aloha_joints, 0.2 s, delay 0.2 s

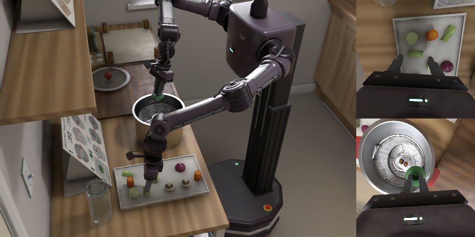R joints 104 35 -102 113 -74 -4 -33, 479 -84 198, 24 9 -97, 35 -94 0, 16. L joints 92 31 -120 53 -54 16 -78, 667 301 72, 20 -6 -98, -29 -96 0, 67. Torso joints 811. Base. Camera 944 1296 1263, -29 -71 -64, -93 37 1
[1.601, 0.539, -2.094, 0.928, -0.950, 0.275, -1.356, 0.61, 1.817, 0.607, -1.778, 1.964, -1.293, -0.064, -0.570, 0.14, 0.811, 0.000, 0.000, 0.000]

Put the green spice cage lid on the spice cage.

[1.601, 0.539, -2.093, 0.930, -0.950, 0.274, -1.355, 0.61, 1.742, 0.371, -1.817, 1.771, -1.225, -0.114, -0.531, 0.00, 0.811, 0.000, 0.000, 0.000]
